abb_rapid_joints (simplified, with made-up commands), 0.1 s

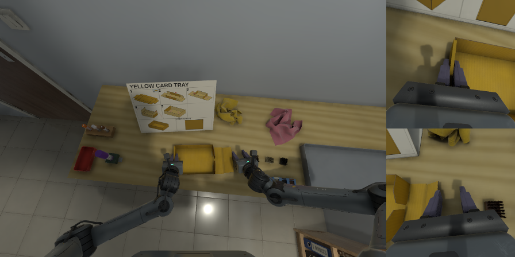R joints 44 57 -118 110 36 -43 -111, 387 -243 818, 70 12 -71, 18 -98 1, 43. L joints -1 26 -67 102 53 -50 -158, 374 97 806, 68 1 -73, 2 -100 0, 12. Torso joints 522. Base. Head 0 69. Camera 217 0 1629, 36 0 -93, 0 -100 0
T_ROB_R: MoveAbsJ [43.7,57.0,-117.6,110.0,35.8,-43.3,-111.0], v10, fine, tool0;
T_ROB_R: g_MoveTo 43.4;
T_ROB_L: MoveAbsJ [-0.7,25.6,-67.4,102.4,52.8,-49.6,-157.9], v10, fine, tool0;
T_ROB_L: g_MoveTo 11.7;
Set_torso [521.7];
Set_base [0.0,0.0,0.0];
Set_head [0.0,68.8];

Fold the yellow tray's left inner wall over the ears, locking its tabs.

T_ROB_R: MoveAbsJ [44.7,58.1,-116.9,114.6,35.4,-45.8,-112.9], v200, fine, tool0;
T_ROB_R: g_MoveTo 44.1;
T_ROB_L: MoveAbsJ [-0.9,25.3,-68.5,100.8,53.8,-46.5,-157.7], v80, fine, tool0;
T_ROB_L: g_MoveTo 9.1;
Set_base [0.0,0.1,0.0];
